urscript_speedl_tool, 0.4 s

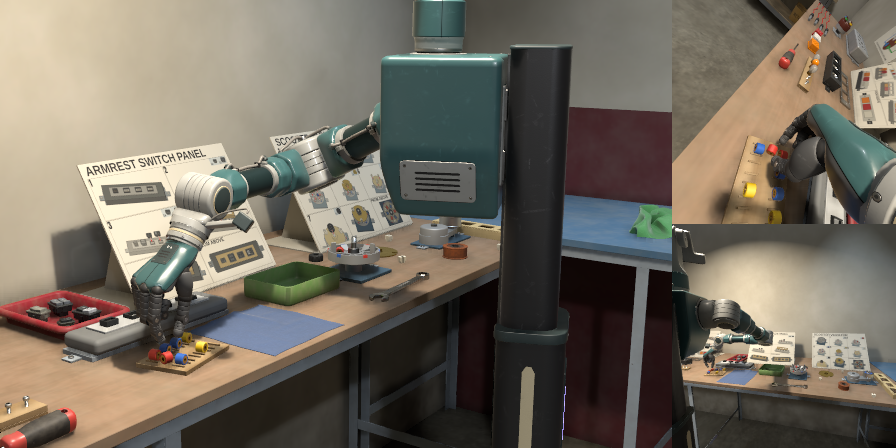R -255 458 1356, 2 100 2, -59 3 -80, 11, tips 15 29 124, 15 65 125, 6 44 75, -10 40 66, -21 39 60. Base. Camera 515, 0 21 98, 100 0 0

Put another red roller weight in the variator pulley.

speedl(in_tool([-0.012, 0.021, 0.042, -0.04, 0.00, 0.10]), a=5)
rq_move(228)
set_thumb([0.000, 0.000, 0.000])
set_index([0.000, 0.000, 0.000])
set_middle([0.000, 0.000, 0.000])
set_ring([0.000, 0.000, 0.000])
set_little([0.000, 0.000, 0.000])
set_base([0.000, 0.000, 0.000])
